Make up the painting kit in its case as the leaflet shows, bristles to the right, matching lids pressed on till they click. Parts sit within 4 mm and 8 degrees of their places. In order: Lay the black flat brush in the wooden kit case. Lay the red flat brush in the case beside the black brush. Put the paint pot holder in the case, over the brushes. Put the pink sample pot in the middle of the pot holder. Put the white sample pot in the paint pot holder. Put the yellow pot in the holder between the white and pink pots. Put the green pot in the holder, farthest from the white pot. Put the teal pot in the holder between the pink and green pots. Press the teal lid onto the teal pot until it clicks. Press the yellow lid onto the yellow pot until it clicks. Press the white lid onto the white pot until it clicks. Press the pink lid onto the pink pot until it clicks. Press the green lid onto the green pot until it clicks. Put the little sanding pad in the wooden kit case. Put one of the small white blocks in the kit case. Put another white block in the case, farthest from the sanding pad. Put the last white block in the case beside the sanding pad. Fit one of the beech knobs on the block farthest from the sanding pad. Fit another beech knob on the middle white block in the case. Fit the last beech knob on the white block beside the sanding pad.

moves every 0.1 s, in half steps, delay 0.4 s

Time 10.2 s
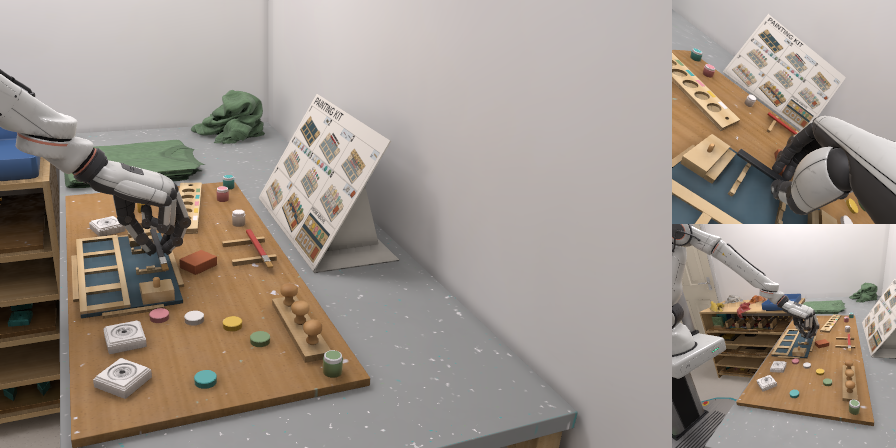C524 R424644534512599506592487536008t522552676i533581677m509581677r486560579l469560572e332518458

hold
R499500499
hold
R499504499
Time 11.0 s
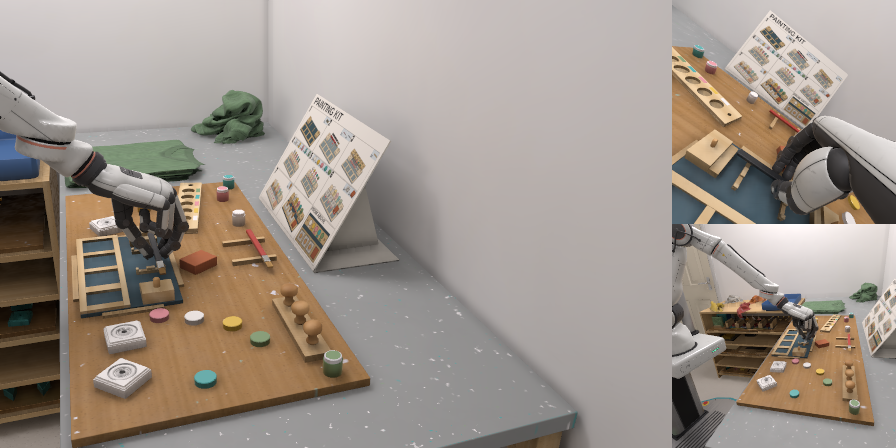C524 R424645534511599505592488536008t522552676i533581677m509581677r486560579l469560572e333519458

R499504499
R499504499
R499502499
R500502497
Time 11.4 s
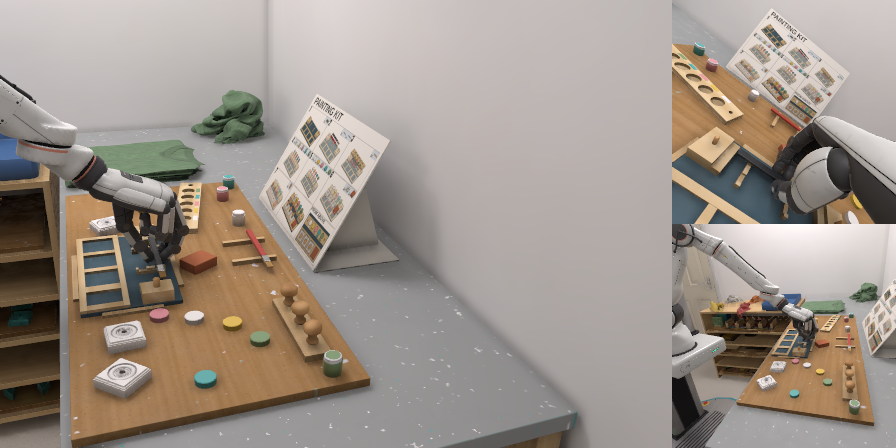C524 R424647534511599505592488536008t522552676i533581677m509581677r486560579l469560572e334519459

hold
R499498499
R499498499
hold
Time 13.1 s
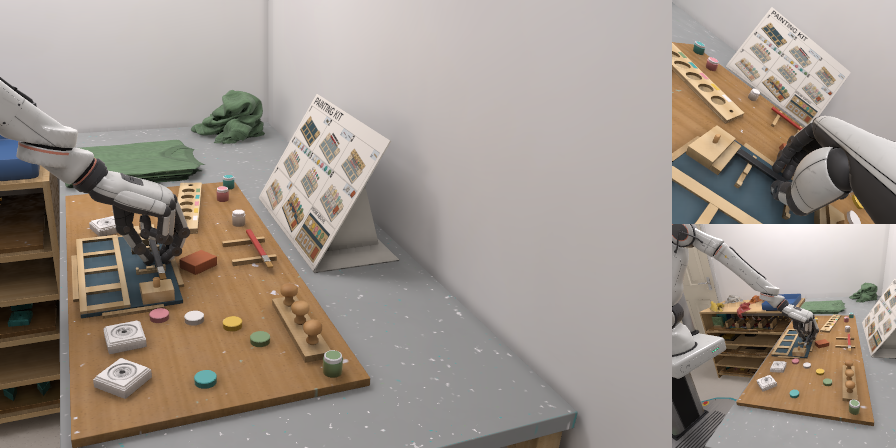C524 R424648534511599505592488536011t522551676i534584678m509584677r486559579l469560572e334520459

R506464500
R530454513t500496500i500503500m500503500r500499503l500499502
R563460528r501498508l500497508
R587476538499502501500i500503500m500503500l500498505
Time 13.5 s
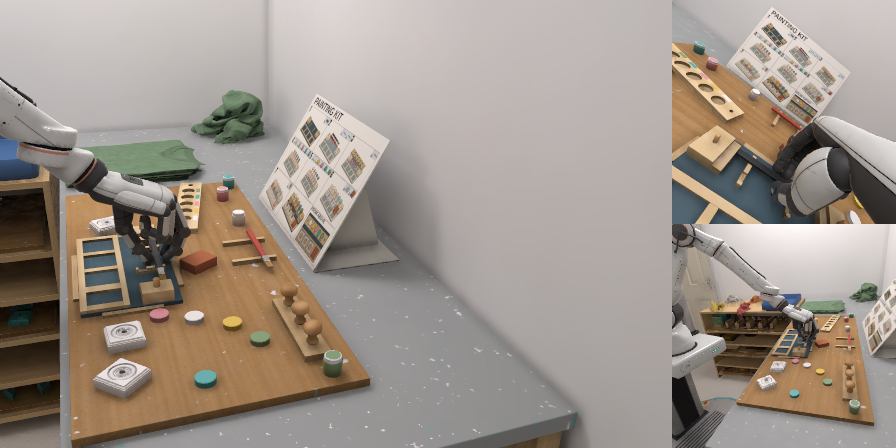C524 R424647534511599505592488536014t522549676i534584678m509584678r486559579l469560572e334519459

R596486541500502503500i500502500r500499505l502496505
R597492542500502503500r499500503l501499505
R600494542r499500503l501499506
R598500541r500500503
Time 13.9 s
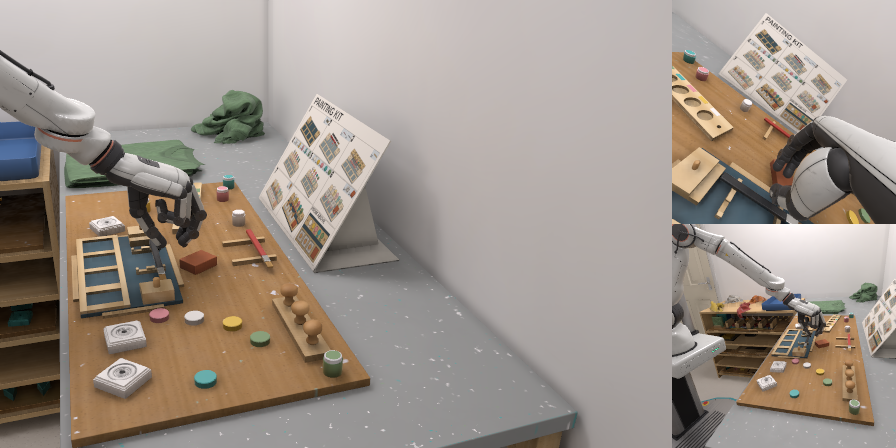C524 R439639541510599505593489536021t521545676i534587678m509588677r487557587l469557578e338522461

R597504540501502499500r500500503
R579512532r500500503
R556522523r500500503
R532518510t500500501
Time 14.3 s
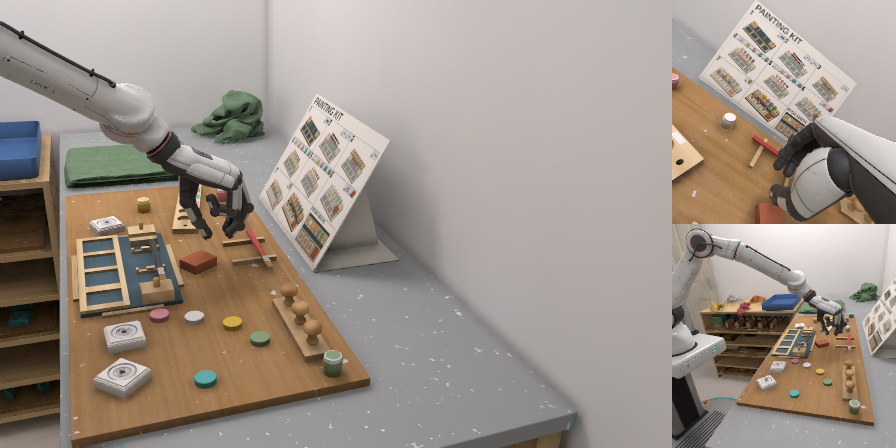C524 R457639550508600504593491535021t521545676i534588678m509588677r486557590l470555583e352535470

hold
R503498497
R500498497500500497500
hold
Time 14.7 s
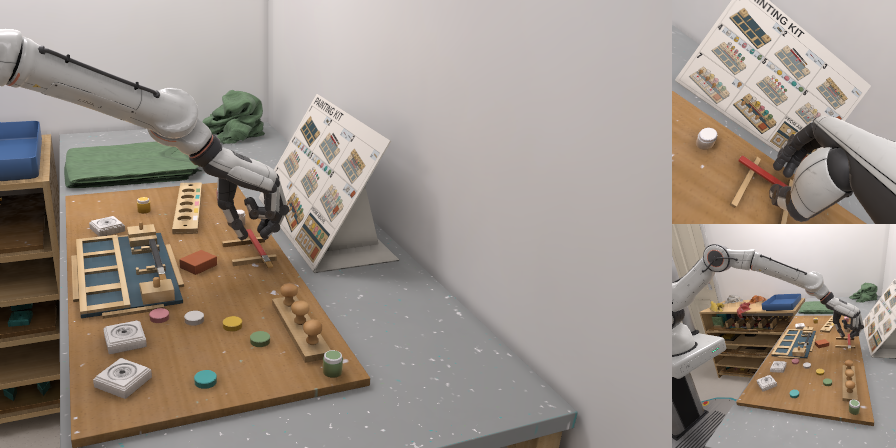C524 R470643555507600503593492535021t521545676i534588678m509588678r486557594l470556584e361547475

hold
R499504499
R499514499
R500522497
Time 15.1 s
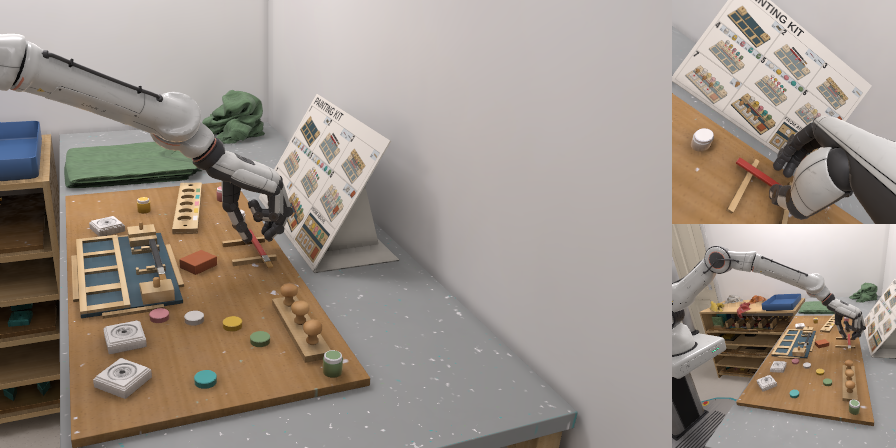C524 R471643555508600504593491535021t521545677i534588678m509588678r486557594l470556584e361547476

R500524497
R500516497
hold
hold
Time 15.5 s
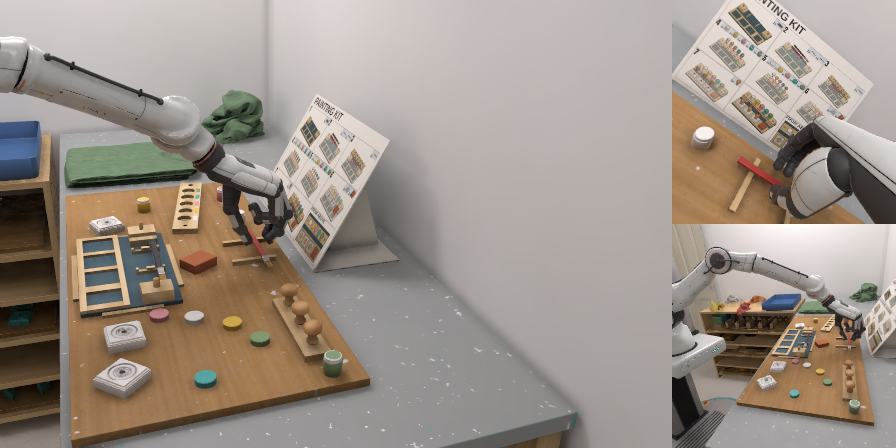C524 R471647555508600504593491535021t521545677i534588678m509588678r486557594l470556584e361548476

Rt500501500
Rt500506500i500495500m500496500
hold
Rt500506500i500495500m500496500
Rt500505500i500495500m500496500
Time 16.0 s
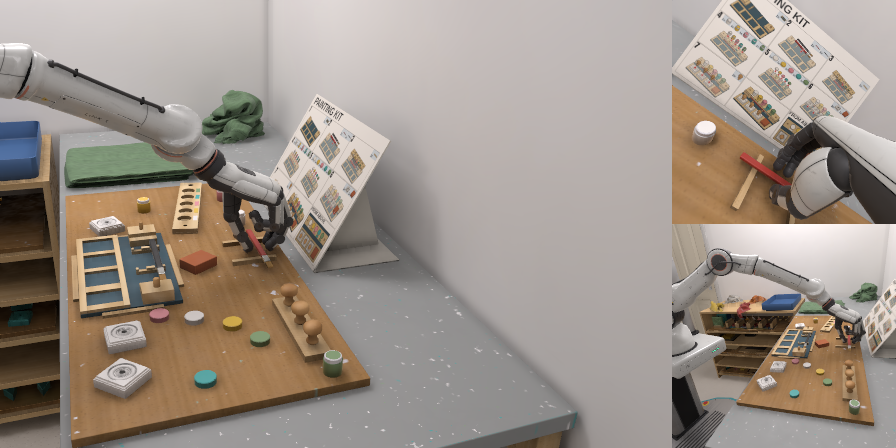C524 R471649555508600504593491535021t521545677i534588678m509588678r486557594l470556584e362549476

Rt500505500i500495500m500496501
Rt500500499i500499499m500495500
Rt500505498i499498499m499499499r500500499
Rt501509497i499497499m499499498r500500497l501500498
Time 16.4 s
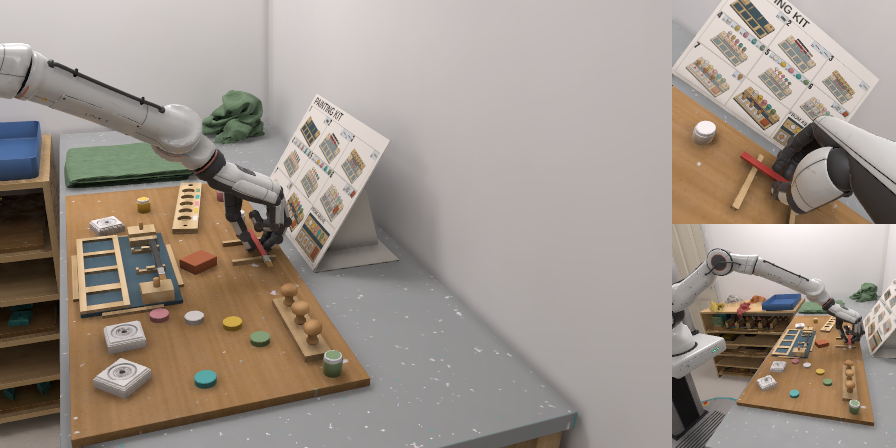C524 R471649555508600504593491535010t521552677i534582679m509583678r486557594l470556584e362549476

Rt501513496i499495499m499498498r500500496l501501496
Rr500500496
Rt501510497i499494498m500495498r500500496l501501496
Rr500500496l501501497
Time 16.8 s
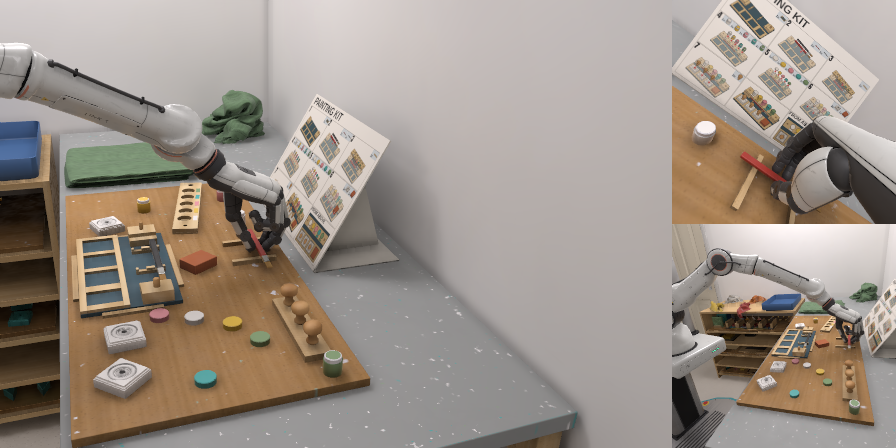C524 R471649555508600504593491535009t521552677i534582678m509582678r486557593l470556584e362549476

Rr500500496l501501497
Rr499501496l500501497
hold
R494484497r499501496l500501497
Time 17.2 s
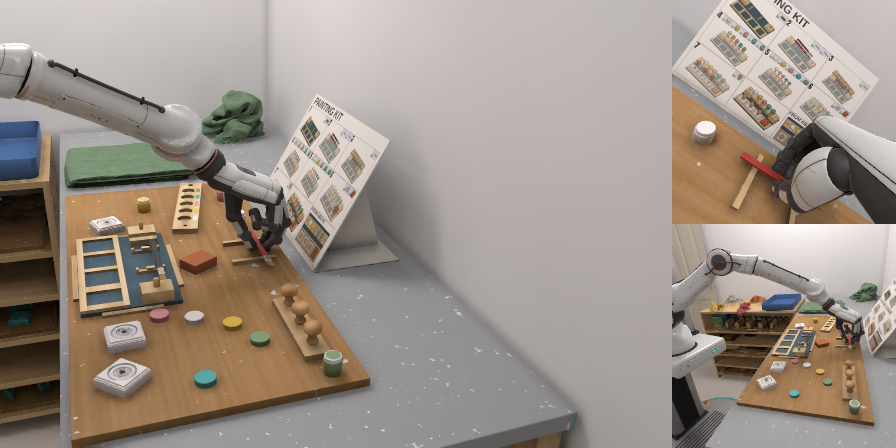C524 R471649555508600504593491535007t521553676i534582678m509583678r486557588l470557579e362549476

R490464496
R469448485r500501497l500501497
R440448475500500497500
R416460465501500496500r500502498
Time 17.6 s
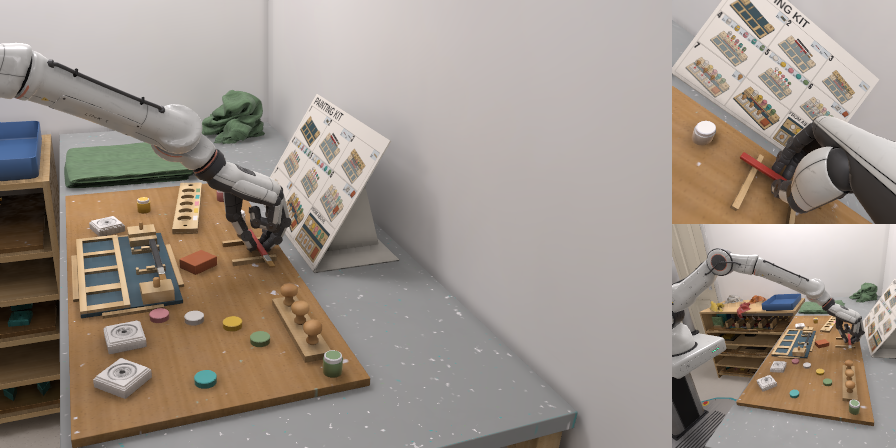C524 R471647555508600504593491535007t521553676i534582678m509582678r486558583l469558575e362549476

R404476462501500496500
R400490458501500496500
R399496459500500497500r499502499
R397502458500500497500
